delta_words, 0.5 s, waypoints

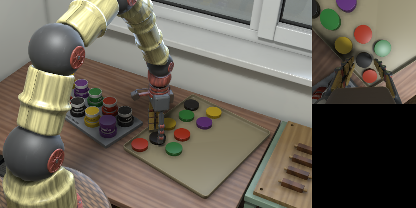R 29 1075 1258, 0 100 -1, 25 -1 -97, 67. Base. Camera 1117, 1 60 80, 100 -2 0

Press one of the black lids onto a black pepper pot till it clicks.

R right 1 down 16 B500500500
